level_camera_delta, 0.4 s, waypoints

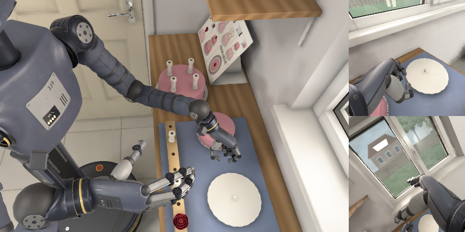R -14 442 212, 63 21 75, 78 -21 -60, 96, tips 15 -12 123, 21 106 124, 4 106 125, -13 107 122, -28 104 102. L 196 872 406, -1 88 -48, -99 8 15, 13, tips 17 -28 107, 17 -67 108, 6 -43 74, -10 -41 66, -22 -40 60. Base. Camera 980, 1 82 57, 100 -2 0

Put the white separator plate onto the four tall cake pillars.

R500500500t500500500 L548555406507515500501t500501500i500500500m500500500r500500500l500500500
